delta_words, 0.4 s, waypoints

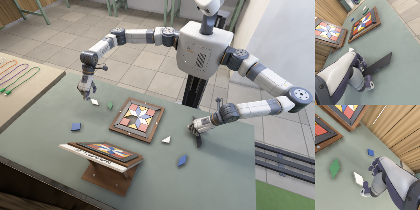R -375 722 637, 0 100 0, -30 0 -95, 23, tips 16 20 106, 16 73 108, 7 43 74, -10 40 66, -21 39 60. L 241 780 444, 0 100 0, 100 0 0, 17, tips 17 -24 107, 17 -70 108, 7 -44 74, -10 -40 66, -21 -39 59. Base. Camera 786, 2 78 63, 100 -3 0

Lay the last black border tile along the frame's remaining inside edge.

R down 2 close 1t500500500i500500500m500500499r500500500l500500500 L down 2 close 7t501495500i501505500m500500500r500500500l500500500 B500500500
